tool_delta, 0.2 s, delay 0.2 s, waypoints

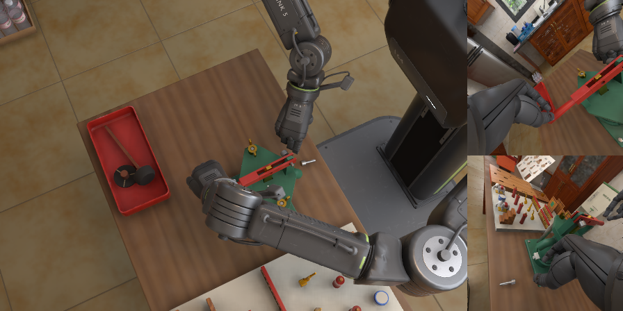R 114 1013 460, 10 99 -4, -40 1 -92, 15, tips 13 20 105, 13 58 105, 5 37 62, -8 34 55, -18 33 50. L -53 899 314, 0 100 0, 46 0 -89, 0, tips 13 -31 105, 14 -47 105, 5 -37 62, -8 -34 55, -18 -33 50. Base. Camera 1148, -2 92 39, 100 3 0

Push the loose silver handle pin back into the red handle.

R504496551504500460499t500500500i500500501m500500500r500500500l500500500 L500500500500500499500t500500500i499499500m500500500r500500500l500500499 B500500500
